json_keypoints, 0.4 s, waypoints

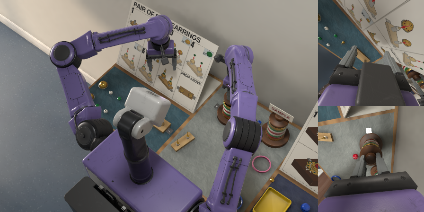R 546 35 141, 0 0 -100, 100 9 0, 31. L 460 310 167, 0 0 -100, 68 -73 0, 80. Base. Camera -253 -454 1445, 37 42 -83, 68 -73 -7
{"right": {"points": [546.3, 34.9, 261.3, 520.8, 32.9, 141.3, 571.3, 37.3, 141.2]}, "left": {"points": [460.1, 309.8, 287.5, 494.0, 273.3, 167.5, 426.1, 346.7, 167.5]}, "base": [0.0, 0.0, 0.000]}

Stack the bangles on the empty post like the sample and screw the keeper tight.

{"right": {"points": [546.3, 35.6, 260.7, 514.3, 33.0, 140.8, 577.7, 38.4, 140.7]}, "left": {"points": [461.2, 309.5, 287.2, 494.6, 273.1, 167.0, 426.7, 346.5, 167.5]}, "base": [1.0, 0.0, 0.000]}
